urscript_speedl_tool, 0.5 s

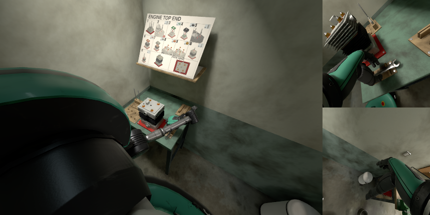R 579 147 -105, 0 100 0, 68 0 73, 96, tips 15 -12 123, 21 106 124, 4 106 125, -13 107 122, -28 104 102. L 82 639 447, -3 100 1, 83 3 -55, 32, tips 15 -23 124, 24 -70 125, 6 -70 125, -10 -40 66, -21 -39 60. Base. Head 43 45. Camera 680, 0 71 71, 100 0 0

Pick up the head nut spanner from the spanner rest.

speedl(in_tool([0.000, 0.000, 0.000, 0.00, 0.00, 0.00]), a=5) # right
rq_move(0) # right
set_thumb([0.000, 0.000, 0.000]) # right
set_index([0.000, 0.000, 0.000]) # right
set_middle([0.000, 0.000, 0.000]) # right
set_ring([0.000, 0.000, 0.000]) # right
set_little([0.000, 0.000, 0.000]) # right
speedl(in_tool([0.002, 0.002, 0.030, 0.01, 0.01, 0.00]), a=5) # left
rq_move(170) # left
set_thumb([0.000, 0.000, 0.000]) # left
set_index([0.000, 0.000, 0.000]) # left
set_middle([0.000, 0.000, 0.000]) # left
set_ring([0.000, 0.000, 0.000]) # left
set_little([0.000, 0.000, 0.000]) # left
set_base([0.000, 0.000, 0.000])
set_head([0.00, 0.00])
